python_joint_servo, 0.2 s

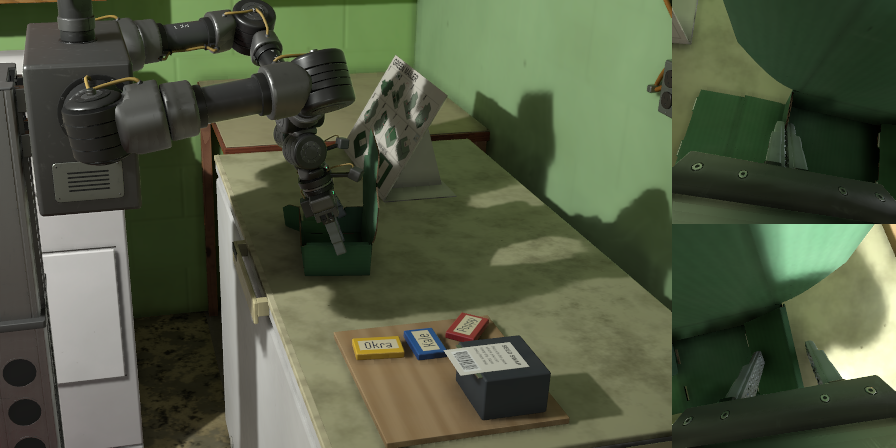R joints 99 0 -119 100 -72 -13 22, 533 -70 69, 32 -14 -94, -23 -97 7, 58. L joints 96 19 -121 105 -49 -30 -22, 590 121 56, 49 -11 -86, -22 -98 0, 1. Torso joints 841. Base. Camera 43 -1754 870, 25 88 -40, 96 -27 1
right.servo_j([1.730, -0.004, -2.070, 1.737, -1.248, -0.224, 0.381])
right.gripper.move(0.058)
left.servo_j([1.675, 0.325, -2.118, 1.830, -0.862, -0.530, -0.377])
left.gripper.move(0.001)
torso.move(0.841)
base.move(0.000, 0.000, 0.000)

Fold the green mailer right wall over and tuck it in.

right.servo_j([1.695, -0.076, -2.113, 1.634, -1.292, -0.176, 0.340])
right.gripper.move(0.052)
left.servo_j([1.661, 0.312, -2.119, 1.791, -0.857, -0.468, -0.410])
left.gripper.move(0.000)
torso.move(0.840)
